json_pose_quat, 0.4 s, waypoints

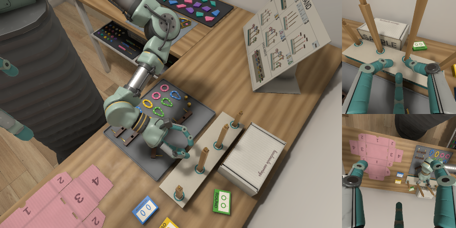R 452 23 436, 0 0 -100, 0 100 0, 142, tips 0 -82 147, 71 41 147, -71 41 147. L 551 329 82, 67 54 -51, 74 -49 46, 31, tips 0 24 147, 20 -12 146, -20 -12 147. Base. Camera 742 191 690, -46 23 -86, 50 87 -3
{"right": {"position": [0.452, 0.023, 0.436], "rotation": [0.001, 0.000, -1.000, 0.001], "gripper": 0.142, "thumb": [0.000, -0.082, 0.147], "index": [0.071, 0.041, 0.147], "middle": [-0.071, 0.041, 0.147]}, "left": {"position": [0.551, 0.329, 0.082], "rotation": [0.029, -0.706, -0.505, -0.495], "gripper": 0.031, "thumb": [0.000, 0.024, 0.147], "index": [0.020, -0.012, 0.146], "middle": [-0.020, -0.012, 0.147]}, "base": [0.000, 0.000, 0.000]}

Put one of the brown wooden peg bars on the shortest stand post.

{"right": {"position": [0.453, 0.022, 0.436], "rotation": [0.000, 0.000, -1.000, 0.001]}, "left": {"position": [0.530, 0.315, 0.081], "rotation": [-0.007, -0.629, -0.688, -0.362], "thumb": [0.000, 0.024, 0.146], "index": [0.021, -0.012, 0.146], "middle": [-0.021, -0.012, 0.147]}}
